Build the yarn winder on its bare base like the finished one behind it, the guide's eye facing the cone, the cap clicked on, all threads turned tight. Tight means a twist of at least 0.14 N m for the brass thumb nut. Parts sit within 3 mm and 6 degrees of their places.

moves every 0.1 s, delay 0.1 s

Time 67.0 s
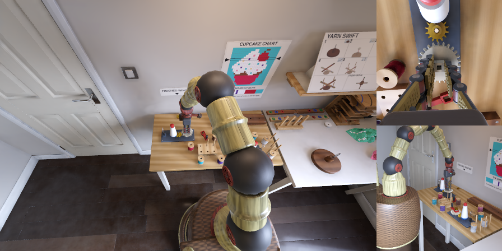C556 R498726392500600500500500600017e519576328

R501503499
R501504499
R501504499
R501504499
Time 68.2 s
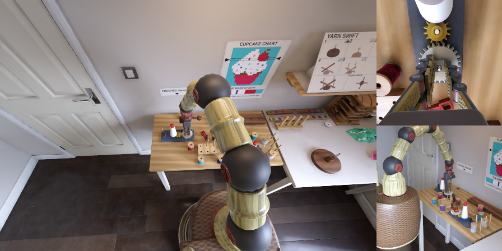C556 R498733392500600500495500600017e518580330

R501500499500499500512
hold
hold
hold
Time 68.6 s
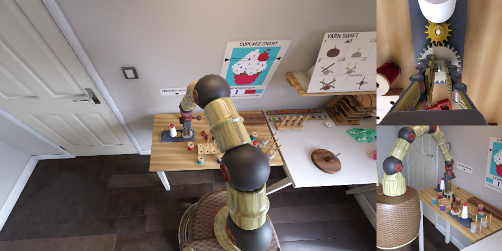C556 R498733392500600500493500600020e518581331

hold
hold
hold
hold
R501489499
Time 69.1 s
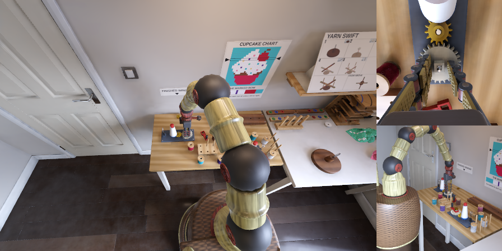C556 R498733392501600500493500600029e518581331

R502479499500501501519
R507470501501508501500
R515471500500516500500
R522476502500525500500
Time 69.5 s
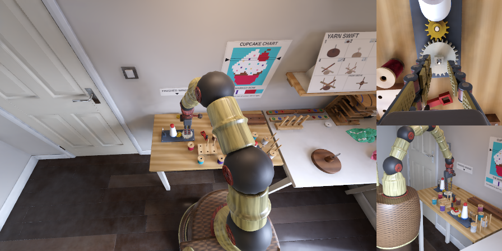C556 R501724393500600500504500600033e521574327

R528484503499532500500
R531491504500536500500
R531494505500536500500
R531498504500536500500
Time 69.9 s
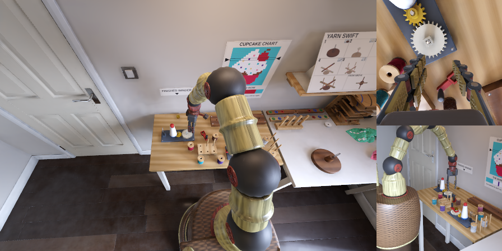C556 R512720394500600500548500587048e527571326

R531501503500536500500
R530506503500535500500
R529510503500533500500
R524516502500528500500
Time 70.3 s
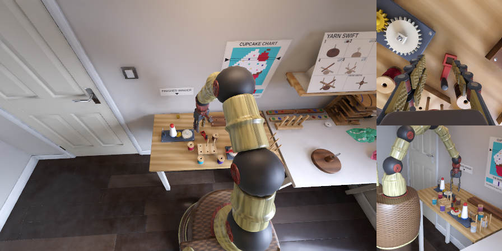C556 R523722396500600500584500555048e533573328

R519520501500522500500
R511520500500512500500
R504517500
R500509499
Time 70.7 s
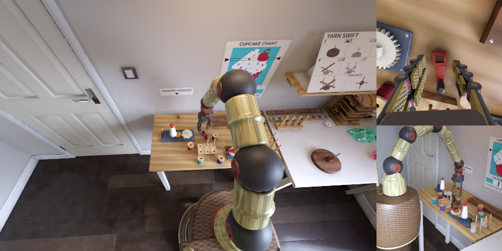C556 R528731396500600499593501536048e535578332

hold
R501498499
hold
hold
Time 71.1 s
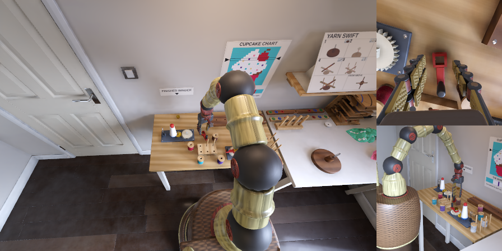C556 R528732396500600500593500537048e535578333

R501508500
R501516500500500500471
R501520500
R501515500
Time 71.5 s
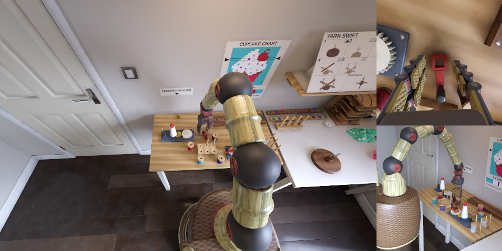C556 R528737397500600500593500537048e535583335

R501509499
R501502498501499500500
hold
R501498499
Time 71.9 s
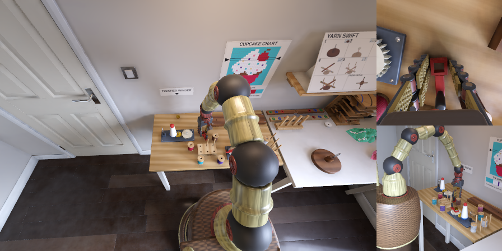C556 R528740396500600500593500538030e535584336

hold
hold
hold
hold
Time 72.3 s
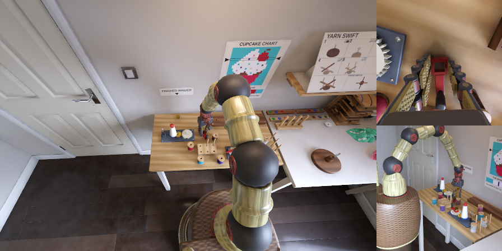C556 R528740397500600500593500538029e535584336

R501489499
R501478499
R498464499500497500500
R494458497500492500500
R484458496500482500500
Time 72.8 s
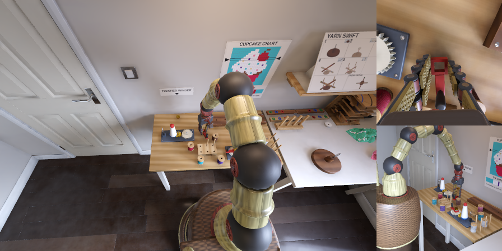C556 R528731396500600500592500540029e535576330

R476465495499472500500
R471477495499466500500
R470488496499464500500
R470496495500464500500
